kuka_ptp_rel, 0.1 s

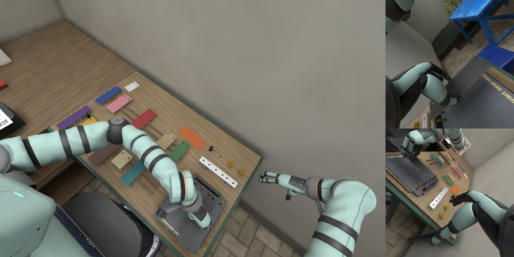R joints 75 69 -47 56 160 -121 -40, 554 -384 1025, 0 0 -100, 0 100 0, 81, tips 13 -10 103, 18 89 104, 3 90 105. L joints 85 3 -63 90 88 -78 33, 325 -241 950, 0 -1 -100, -1 100 -1, 25, tips 13 -13 104, 13 -64 105, 5 -37 53. Torso joints 224. Base. Camera 240 -190 1599, 47 24 -85, 61 -79 11

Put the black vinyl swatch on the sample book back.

L: PTP_REL {A1 -0.05, A2 -0.09, A3 -0.10, A4 -0.01, A5 -0.14, A6 0.05, A7 0.07}
L: GRIP(9.9)
